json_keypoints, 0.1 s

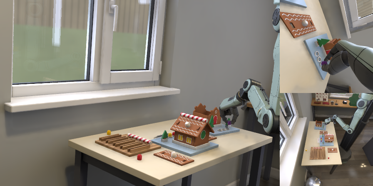R 184 -453 74, -23 -43 -88, 88 -47 0, 4, tips 19 40 149, 21 72 150, 8 54 76, -13 52 68. Base. Camera 524 1464 501, 8 -98 -17, -99 -9 8
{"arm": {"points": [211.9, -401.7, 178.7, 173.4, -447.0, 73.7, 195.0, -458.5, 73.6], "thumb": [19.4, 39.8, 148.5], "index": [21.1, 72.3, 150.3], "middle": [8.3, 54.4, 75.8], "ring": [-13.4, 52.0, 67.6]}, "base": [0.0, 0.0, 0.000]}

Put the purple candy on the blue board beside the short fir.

{"arm": {"points": [213.7, -432.4, 171.6, 177.1, -478.4, 66.6, 194.6, -488.0, 66.5], "thumb": [21.3, 51.4, 145.1], "index": [22.6, 60.6, 146.5], "middle": [8.2, 53.6, 76.2], "ring": [-13.4, 52.1, 67.6]}, "base": [0.2, 0.0, 0.000]}
